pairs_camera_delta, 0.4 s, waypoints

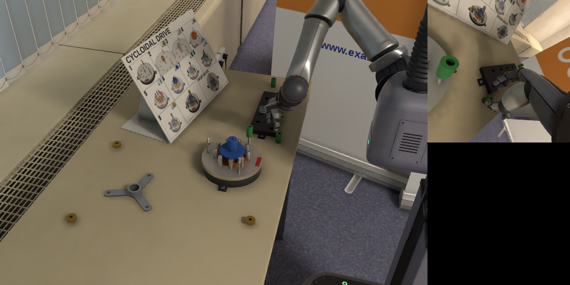R 181 -56 1416, 0 79 61, -20 -59 78, 33, tips 12 17 104, 20 62 105, 5 62 105, -8 34 55. Base. Camera 903, 0 -79 -61

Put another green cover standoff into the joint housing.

position x=+23 y=+5 z=+24 rotation rx=-0.1 ry=+2.7 rz=+2.0 grip=+1 thumb thumb_x=+0 thumb_y=+0 thumb_z=+0 index index_x=+0 index_y=+0 index_z=+0 middle middle_x=+0 middle_y=+0 middle_z=+0 ring ring_x=+0 ring_y=+0 ring_z=+0 | base forward=+0 left=+0 turn_left=+0.0
